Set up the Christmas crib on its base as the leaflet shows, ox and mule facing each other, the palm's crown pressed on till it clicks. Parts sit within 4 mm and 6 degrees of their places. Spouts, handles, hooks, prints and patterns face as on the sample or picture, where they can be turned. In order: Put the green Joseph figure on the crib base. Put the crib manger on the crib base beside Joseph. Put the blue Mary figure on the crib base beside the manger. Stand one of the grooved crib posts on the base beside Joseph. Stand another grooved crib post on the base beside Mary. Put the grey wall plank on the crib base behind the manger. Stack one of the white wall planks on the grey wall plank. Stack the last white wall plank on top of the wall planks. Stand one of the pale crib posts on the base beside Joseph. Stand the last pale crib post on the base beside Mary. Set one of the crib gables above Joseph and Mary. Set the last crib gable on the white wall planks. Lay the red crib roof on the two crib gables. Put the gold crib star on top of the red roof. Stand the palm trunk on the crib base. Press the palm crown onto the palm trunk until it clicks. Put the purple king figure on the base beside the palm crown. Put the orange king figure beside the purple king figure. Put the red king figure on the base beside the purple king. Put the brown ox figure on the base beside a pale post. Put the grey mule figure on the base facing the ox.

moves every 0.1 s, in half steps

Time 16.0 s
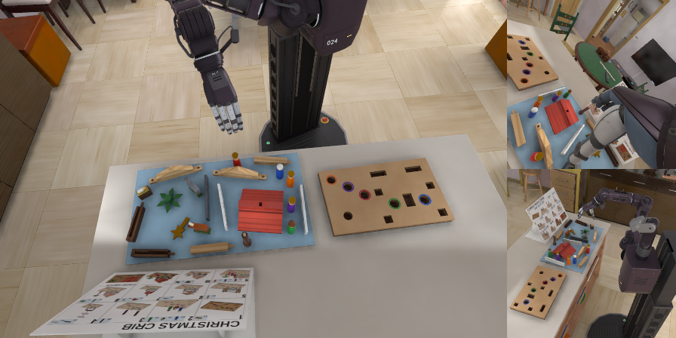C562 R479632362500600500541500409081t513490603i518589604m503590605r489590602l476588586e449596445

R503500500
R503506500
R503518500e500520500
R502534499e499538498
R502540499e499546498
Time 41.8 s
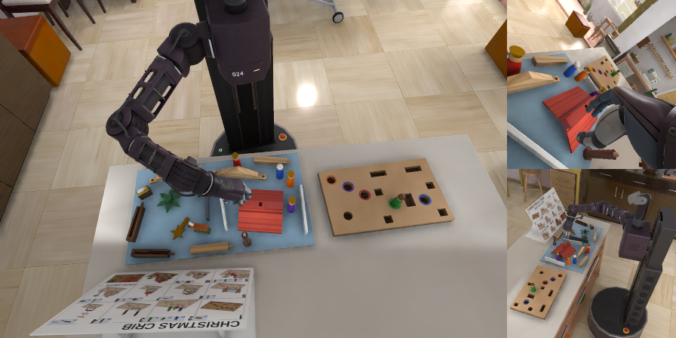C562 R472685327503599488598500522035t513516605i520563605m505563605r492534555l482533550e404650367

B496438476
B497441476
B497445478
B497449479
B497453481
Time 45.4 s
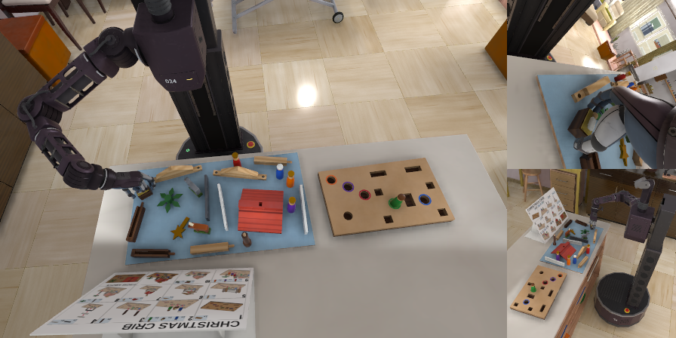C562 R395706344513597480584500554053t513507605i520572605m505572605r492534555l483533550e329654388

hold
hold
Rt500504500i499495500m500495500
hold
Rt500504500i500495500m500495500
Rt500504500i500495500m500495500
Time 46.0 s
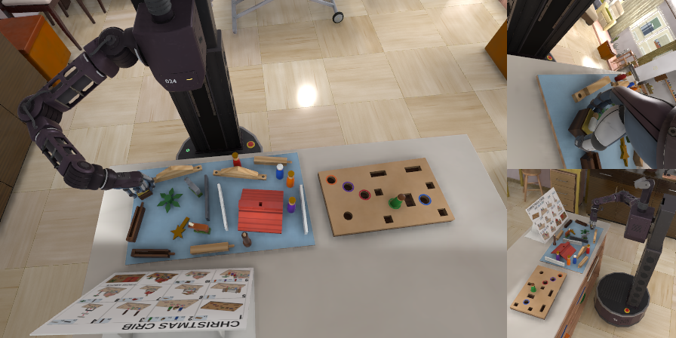C562 R395706344513597480584500554044t513510605i520567605m505567605r492534555l482533550e329654388

Rt500504500i500495500m500495500
Rt500504500i500495500m500495500
Rt500499500i501500500m500499500
Rt500508499i500497500m500497499l500500499
Rt501517497i499494499m500494498r500500497l500500498
Rt501523495i499490498m500491497
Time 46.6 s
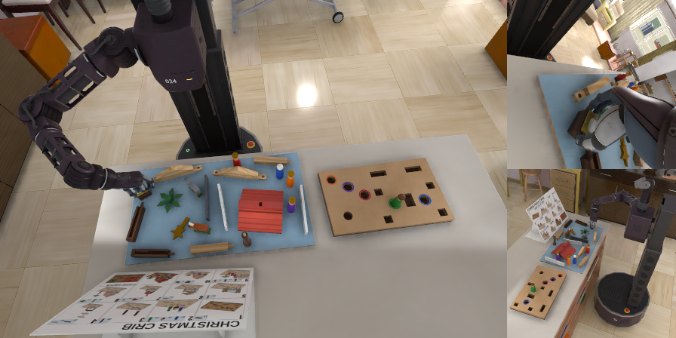C562 R395706344513597480584500554038t513513605i520563605m505563605r492534555l482533549e329654388

R501486502t501521496i499490498l500500498
R501460502t502522495i499488497m499488497r500500498l501500498
R503432500r500500498
R505408496500504500500i499488498r500500498l500500498
R508398491500512500500m500489497r499500498l500500498
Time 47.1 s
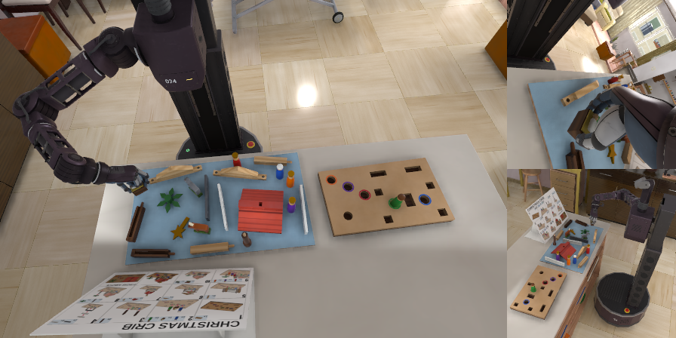C562 R395693344513597479585500553037t513513604i520562605m505562605r492534551l483533547e328649387

R515402483500522500500e500458490
R521426478500530500500r500500498l500500498
R524454473500536500500
R525480470500538500500
R525492470499538498500
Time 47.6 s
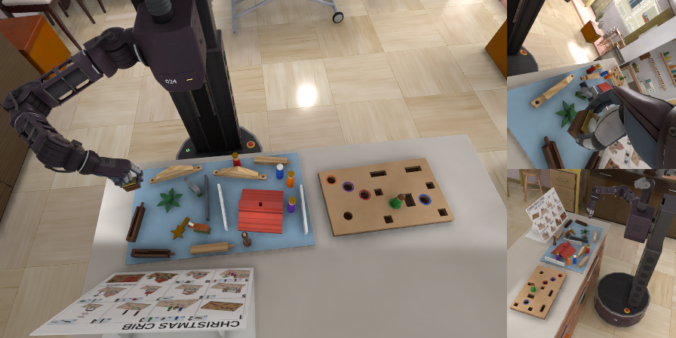C562 R400677338506597477596500528037t513513605i520562605m506563605r492534548l482533544e329642384

R525498470499538498500r500501499l500501499
R523500471500538500500
R523500471500540500500
R525500470500540500500
R526498471497538500500r499501499l500501500
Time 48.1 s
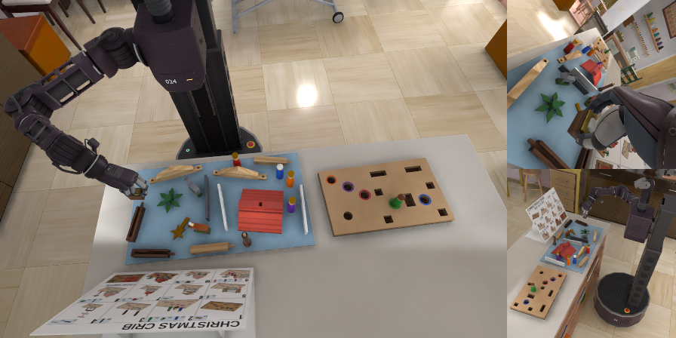C562 R405677330498597476600500493037t513513605i520562605m506563605r492535548l482534543e332642381

R523498471498536501500
R521500475500534500500
R518500478500530500500
R513498487500520500500
R506498495
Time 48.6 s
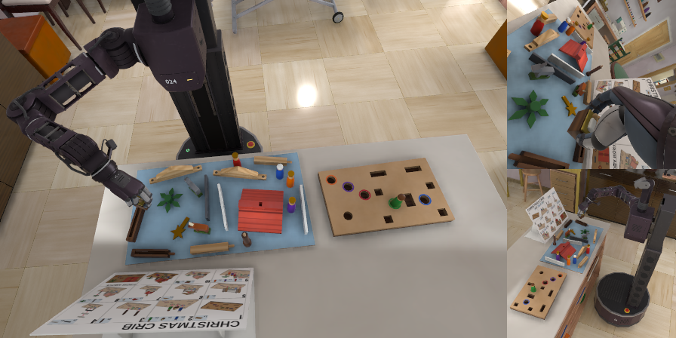C562 R410677324492597477594500467037t513513605i520562605m506563605r491536547l482535543e337642376

hold
R501498502497500500500
hold
hold
hold
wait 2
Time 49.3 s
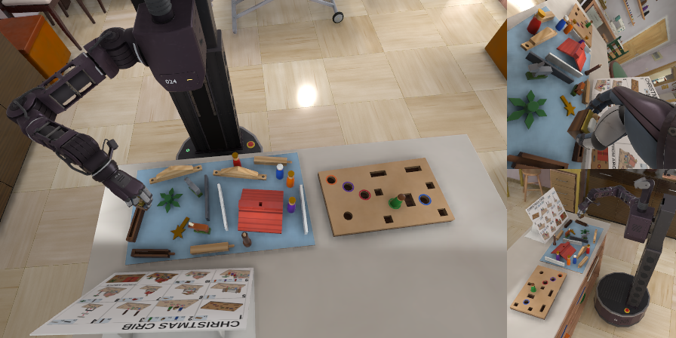C562 R410677323492597476594499466037t513513605i520562605m506563605r491536547l482535543e337642376

B500503500
B499507499
R504500502 B498512497
B497517496
B496522495
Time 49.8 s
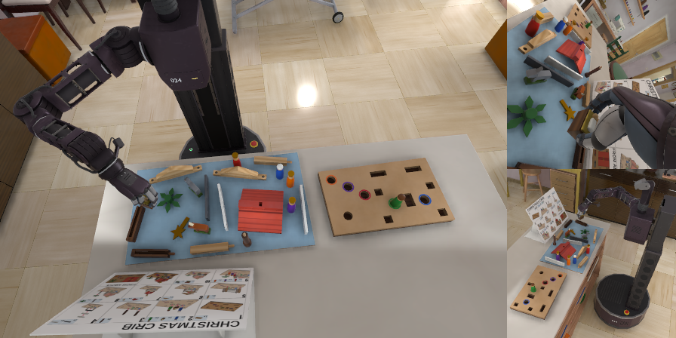C562 R414677324492597476594499465037t513513605i520562605m506563605r491536547l482535543e341642378

B495527494
B494532493
B494537492
B493541491
B492545490
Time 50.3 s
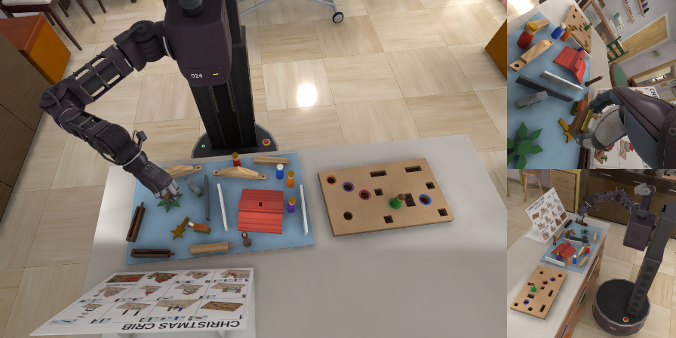C562 R430677330491597477593500462037t513513605i520562605m506563605r491536547l482535543e356642384

B492549489
B491552488
B491556488
B490560487
B490563486
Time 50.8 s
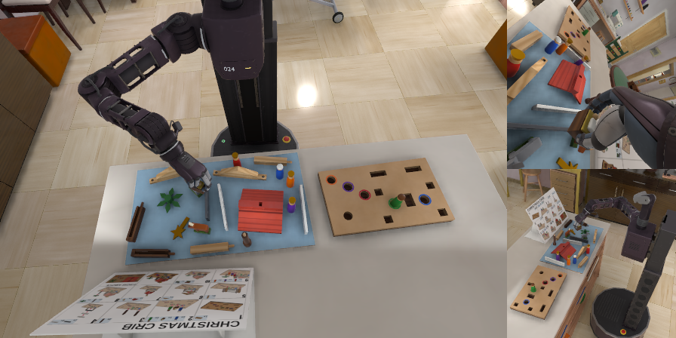C562 R453677337490597477591500458037t513513605i520562605m506563605r491536547l482535543e382642394

R506498501501500502500 B489565486
B489568485
B488570484
B488572484
B488573484
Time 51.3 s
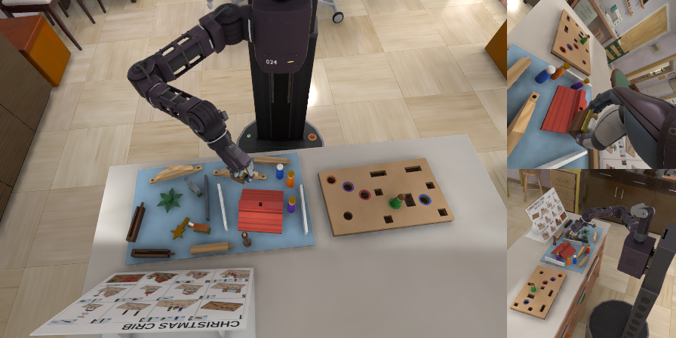C562 R483677344488597478588500453037t513513605i520562605m506563605r491536547l482535543e415642405

B488573484
B488574484
B488575484
B488576483
B488576483
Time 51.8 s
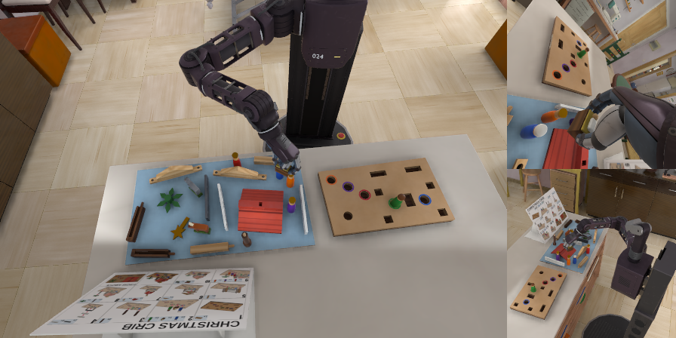C562 R516677349487597479585500448037t513513605i520562605m506563605r491536547l482535543e451642414

B488575484
B488574484
B488573484
B488570484
B488569485
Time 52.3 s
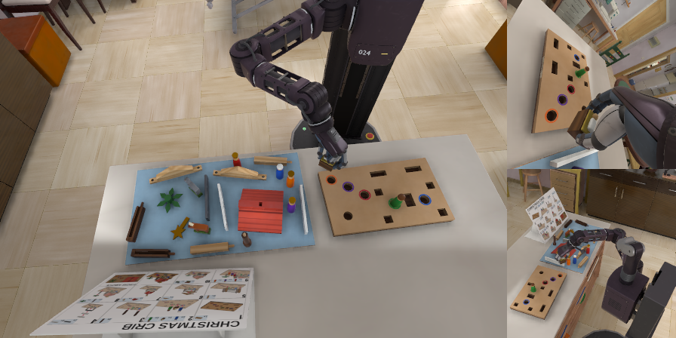C562 R548677352486597480582500443037t513513605i520562605m506563605r491536547l482535543e487642422

B489566485
B490564486
B490561487
B490558487
B491555488
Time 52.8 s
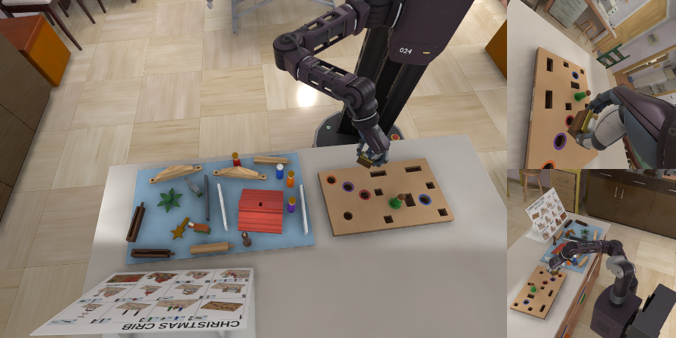C562 R575677354485597481579500439037t513513605i520562605m506563605r491536547l482535543e519642426

B492551489
B492546490
B492542490
B493539491
B494534493
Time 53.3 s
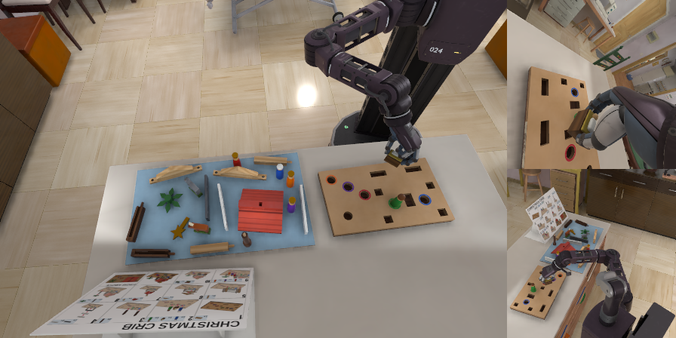C562 R594677354484597481577500436037t513513605i520562605m506563605r491536547l482535543e541642429

B495529494
B496524495
B497520495
B498514497
B498509498
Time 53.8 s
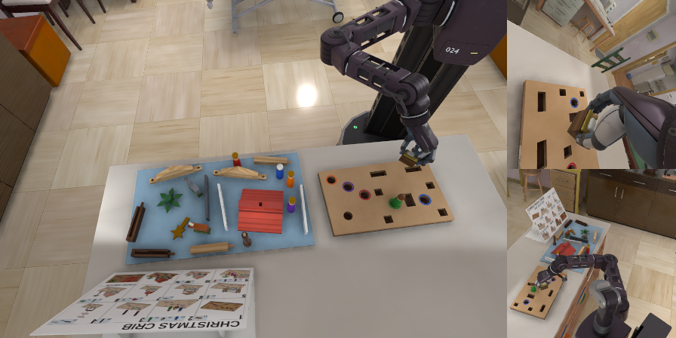C562 R603677354484597481576500435037t513513605i520562605m506563605r491536547l482535543e553642429

hold
hold
hold
hold
hold
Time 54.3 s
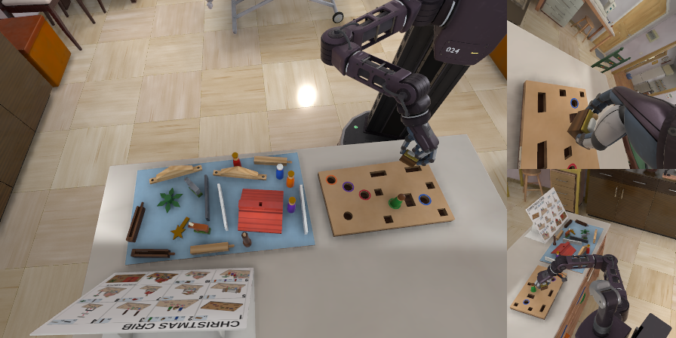C562 R603677354484597481576500435037t513513605i520562605m506563605r491536547l482535543e554642429

hold
hold
R504498492500510500500
R506500482500520500500
R511500473500526500500
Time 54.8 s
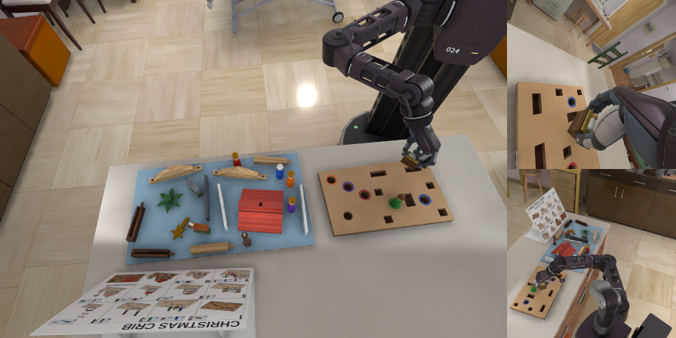C562 R604677352482597483569500428037t513513605i520562605m506563605r491536547l482535543e555642428

R513500469500530500500
R512498467498534501500
R512498467498536501500
R512498467498536501500
R511500468500536500500
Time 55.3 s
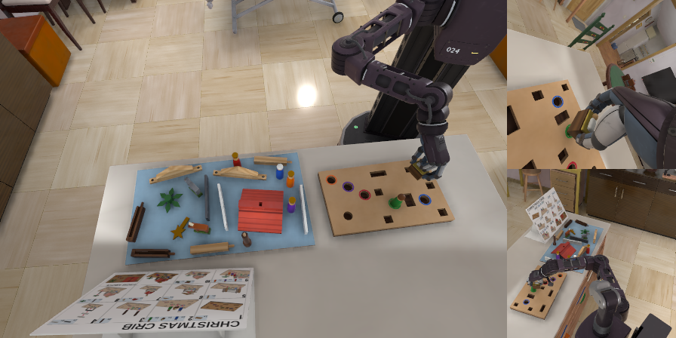C562 R607677343478597489544500410037t513513605i520562605m506563605r491536547l482535543e560642419

R512504467500536500500
R512512467500534500500e528492465
R512534467498534501500e529494466
R509556470498532501500e531510468
R506574479500522500500
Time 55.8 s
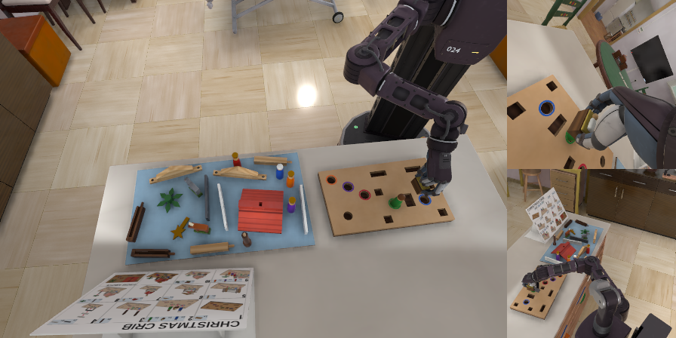C562 R609686335476597496516500401037t513513605i520562605m506563605r491536547l482535543e568642410

R504576489500512500500
R505564496498506501500
R503548500
R504526502
hold
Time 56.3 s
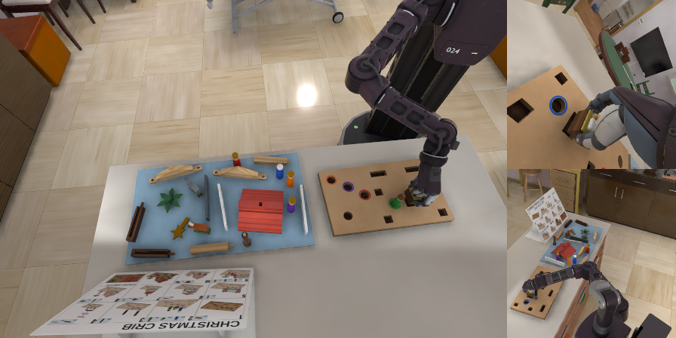C562 R609699334475597497512500401037t513513605i520562605m506563605r491536547l482535543e571650408

R501500502
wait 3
R503500500
R503504500
R504506499500500503500
R503508497498500504500
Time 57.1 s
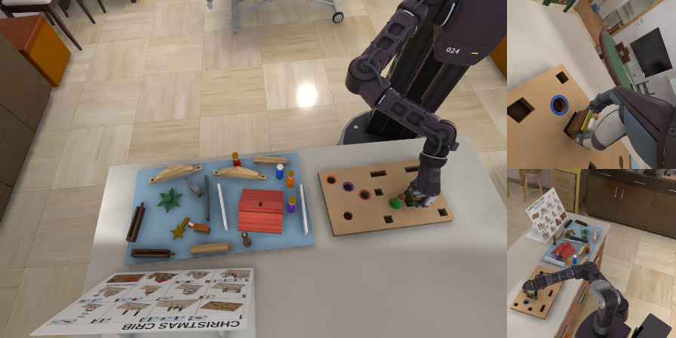C562 R609700334475597497512500401037t513513605i520562605m506563605r491536547l482535543e572651408

R504508499
R503510500
R501510502
R501510502
R501508502
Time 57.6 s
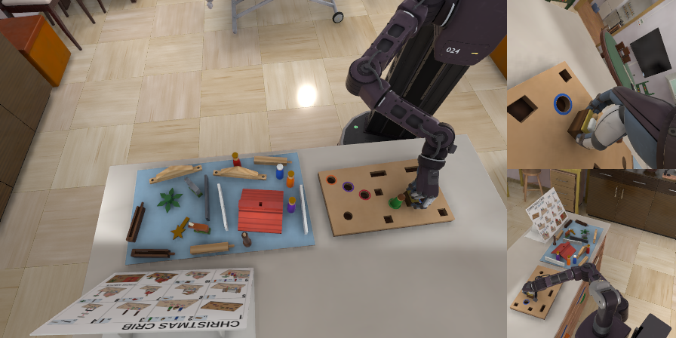C562 R609703333474596496512499401037t513513605i520562605m506563605r491536547l482535543e572652408

R503508500
R503508500
R503508500
R501508502
R501508502
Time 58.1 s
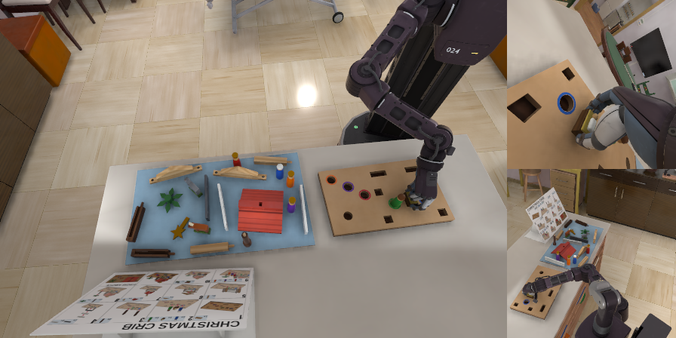C562 R609705333474596496512499401037t513513605i520562605m506563605r491536547l482535543e573654408

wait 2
Rt502517497i499491498m499492498
Rt501506499i500497499m500497499
Rt500499500i500501500m500501500
Rt500497500i500503500m500503500
R501502502t500495500i500505500m500505500
Rt500492500i500510500m500509500r500500503l500500501
Rt500495500i500511500m500507500r500499503l501498505
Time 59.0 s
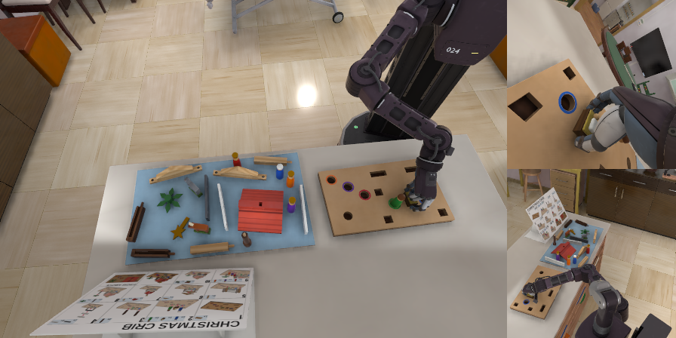C562 R609706333474596496512499401048t513508604i520567605m505568605r491535547l482535543e573654408

Rt500498500i499510500m500504500r500498506l500499504
R503496500t500501500i499506500r500500504l500499502
R503474500r500500503l501499502
R500448500i500499500r500500502l501499502e492468499
R490422503500504500500i501496500r500500502e486452501
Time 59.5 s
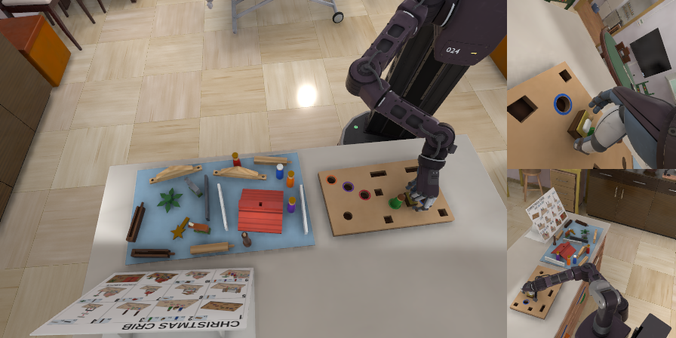C562 R609701333474596496512499401056t512506604i519577605m505572605r491534553l482533548e572651408

R476410509502508499500e478444510
R450418515502516496500i500497500r500500501l500500501e468440524
R424438520501522494500e459440538
R406462527499528493500e457450545
R400478529499530493500e459472551
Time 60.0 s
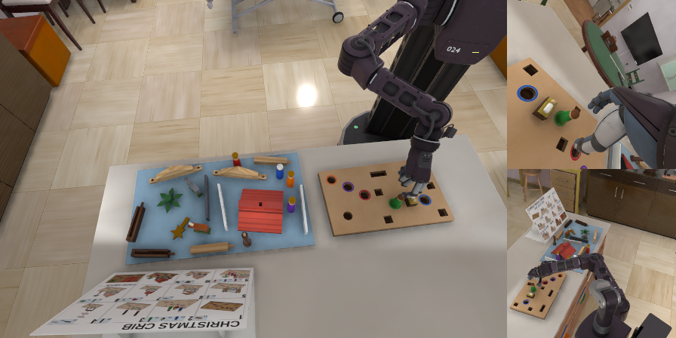C562 R594683337477597500496499400054t512506604i520572605m505572605r491534555l482533550e563637415

R397490529499532493500e462492551
R395494528499532493500
R395498528498532491500
R396498530498530491500
R396498530498530494500
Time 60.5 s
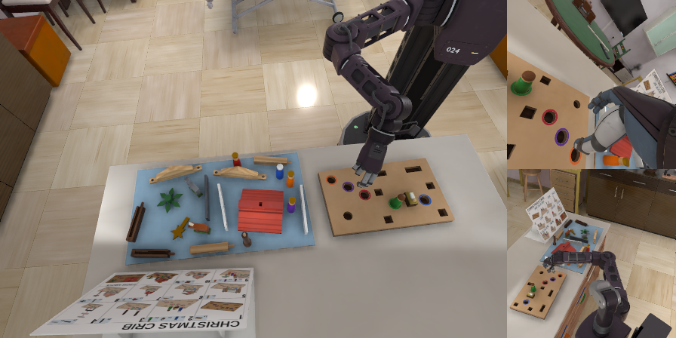C562 R566682344486599504469500405054t512506604i520572605m505572605r491534555l482533550e554637428

R396496530498532494500
R397498529497532493500e483496537
R396498530495532494500
R396496530496532495500
R394496531496532495500
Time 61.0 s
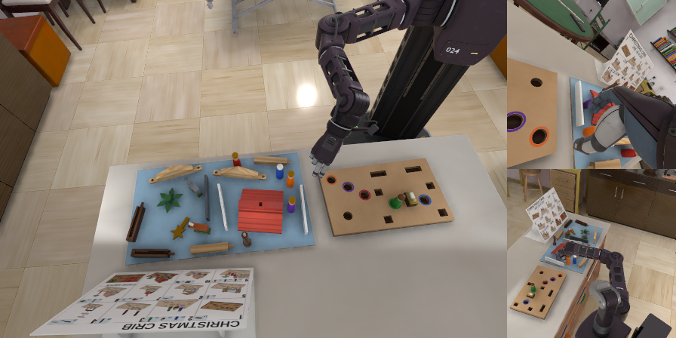C562 R539682351494600504443500418054t512506604i520572605m505572605r491534555l482533550e550637437

R396500530495530494500
R396502530493530495500
R406510527495528497500
R421520523495526497500
R450532515496516498500
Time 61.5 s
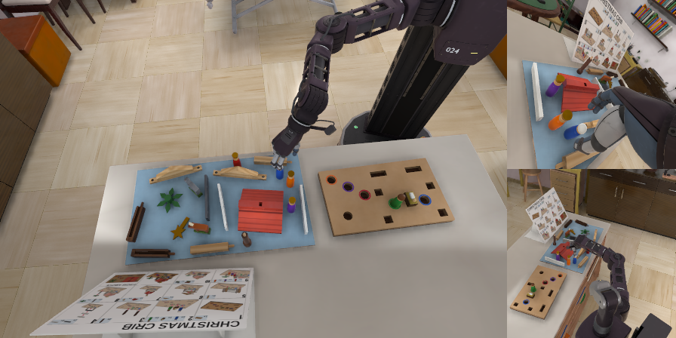C562 R513684358500600501424501435054t512506604i520572605m505572605r491534555l482533550e550639438

R478536508498508501500
R495524504
hold
hold
hold
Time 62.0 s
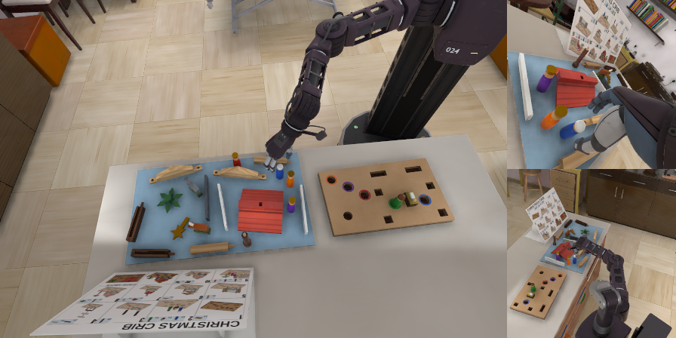C562 R510689359500600500422500438054t512506604i520572605m505572605r491534555l482533550e550641438

R503504500t500510500i500495500m500495500
R503510500
R503522500t500504500i500495500m500495500
R503530500t500503500i500495500m500495500
R504536502t500502500i500495500m500495500
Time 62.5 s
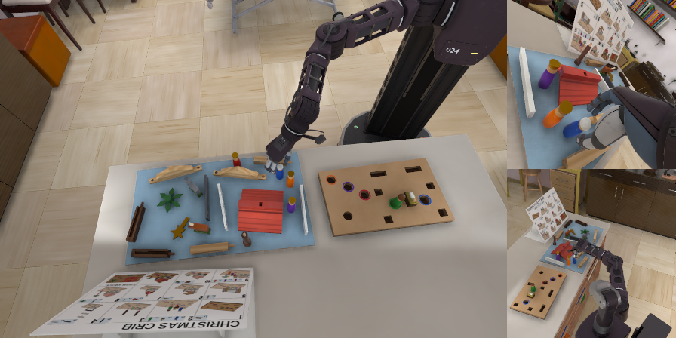C562 R510695359500600500421500438039t512514605i520565605m505565605r491534555l482533550e551643437

R504538502t500504500i500498500m500498500
R503532500t500502500i500498500m500498500
R503524500t501507499i500496500m500496499
R501512502t500499500i500499500m500499500
Rt500499500
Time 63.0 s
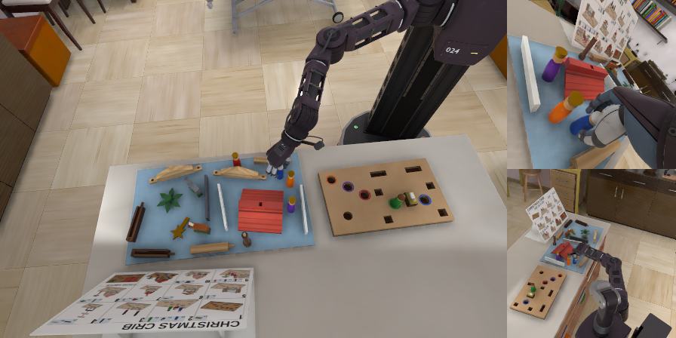C562 R510701359500600500422500438030t513519604i520561605m505561605r491534555l482533550e551646437

hold
hold
Rt500505500i500495500m500495500
Rt500505500
Rt500505500i500495500m500495500
Rt500504500i500495500m500495500
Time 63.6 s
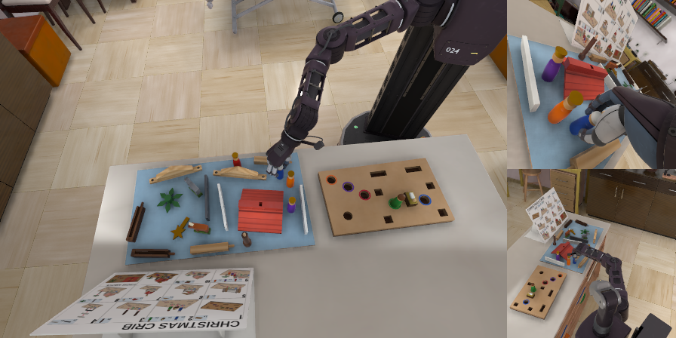C562 R510701359500600500422500438023t513522604i520557605m505557605r491534555l482533550e551646437

R503498500t500504500i500495500m500495500
Rt500504500i500495500m500495500
Rt500501500i500499500m500499500
Rt501508497i500496498m500497498
Rt501517494i499493497m500493496r500500497l501500498
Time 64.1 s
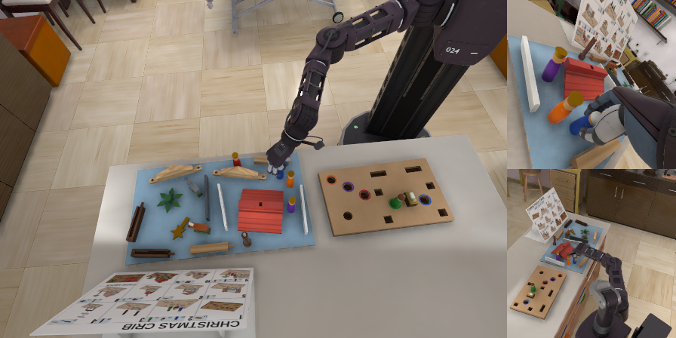C562 R510701359500600500422500438019t513523605i520554606m505554606r491534555l482533550e551646437

Rt502521493i499490497m499490496
R503494500
R501474502i498490497r500500498l501500498
R501448502m500490496r500500498
R506420501r500500498l500500498e493464508
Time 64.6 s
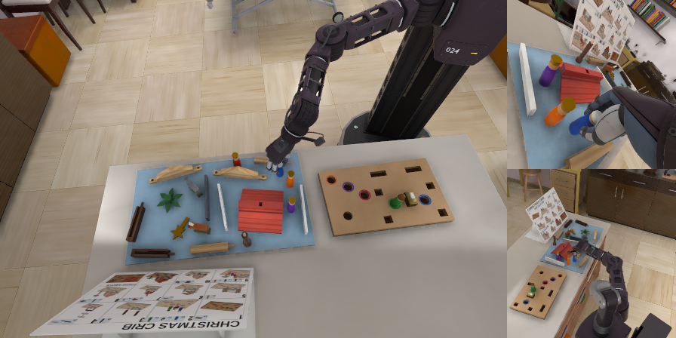C562 R510695359500600500421500438016t513525604i520554605m505554605r492534551l483533546e551644437

R512404498500498500500e495456509
R525398496500494500500r500500498l500500498
R542404492500488500500
R567422484502482499500
R585442481502478499500r500501498l500501499
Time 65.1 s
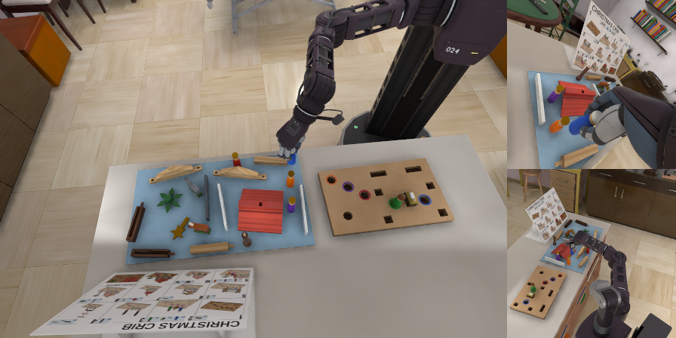C562 R520672356500600500428500431016t513525604i520554605m505554605r492534549l482533544e550635439

R598466478500474500500
R605482477499472498500
R606494476499472498500e502496493
R608498475500472500500e504496486
R608498475500472500500e508496475
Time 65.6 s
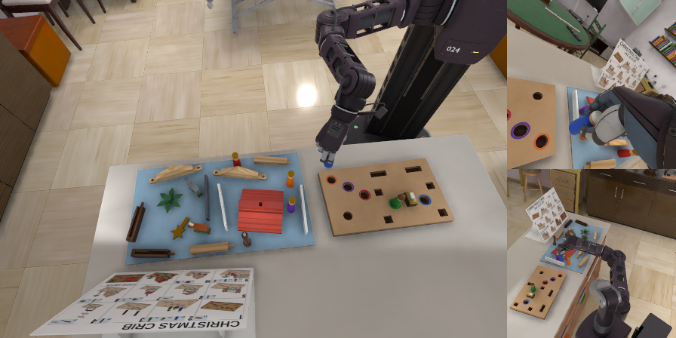C562 R544668351499600500445499417016t513525604i520554605m505554605r492535548l482534544e550633438

R608500475502472499500e510498474
R605498474500472497500
R608496475499472498500
R606498476500472500500
R606498476500472500500
